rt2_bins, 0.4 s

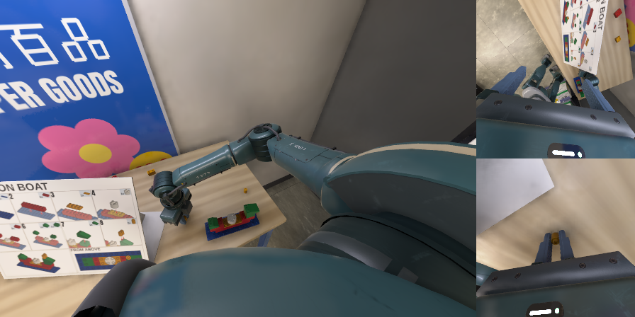R 424 -19 12, 0 -1 -100, 71 -71 0, 15. L 355 268 522, 0 1 -100, 65 -76 -1, 110. Base. Head -33 45. Camera 97 -44 580, 60 -39 -70, -54 -84 0

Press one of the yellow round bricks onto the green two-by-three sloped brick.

0 122 121 150 129 128 113 255 128 128 128 128 128 128 0 128 128 128 128 128
